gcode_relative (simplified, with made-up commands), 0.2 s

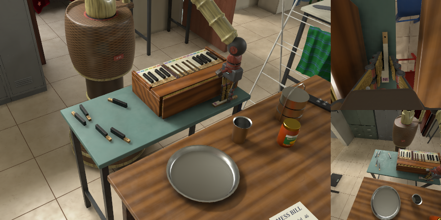R 748 292 27, 0 0 -100, 100 -3 0, 19. Base. Camera 1565 -721 975, -61 47 -64, 59 81 4

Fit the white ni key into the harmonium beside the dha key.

G91 G1 X0.0 Y0.0 Z0.0 A0.0 B0.0 C0.0 S0.0
